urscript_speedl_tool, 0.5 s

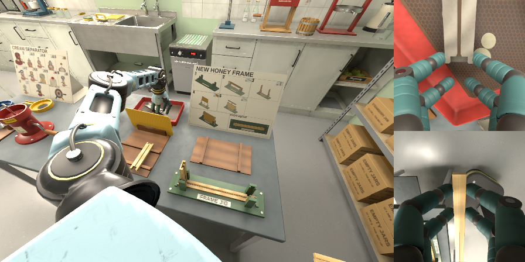R 417 372 -32, 0 100 0, -25 0 -97, 12, tips 19 -14 131, 19 15 131, -19 14 131, -19 -14 131. L -192 544 649, -4 100 2, 66 1 75, 30, tips 19 22 131, 19 -24 131, -19 -15 129, -19 15 129. Base. Head 45 47. Camera 576, 0 73 68, 100 0 0

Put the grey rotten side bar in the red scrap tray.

speedl(in_tool([0.000, 0.000, 0.000, 0.00, 0.00, 0.00]), a=5) # right
rq_move(255) # right
set_thumb([0.000, 0.000, 0.000]) # right
set_index([0.000, 0.000, 0.000]) # right
set_middle([0.000, 0.000, 0.000]) # right
set_ring([0.000, 0.000, 0.000]) # right
speedl(in_tool([0.000, 0.000, 0.009, 0.00, -0.04, 0.00]), a=5) # left
rq_move(187) # left
set_thumb([0.000, 0.012, 0.002]) # left
set_index([0.000, -0.020, 0.004]) # left
set_middle([0.000, 0.000, 0.000]) # left
set_ring([0.000, 0.000, 0.000]) # left
set_base([0.000, 0.000, 0.000])
set_head([0.00, 0.00])
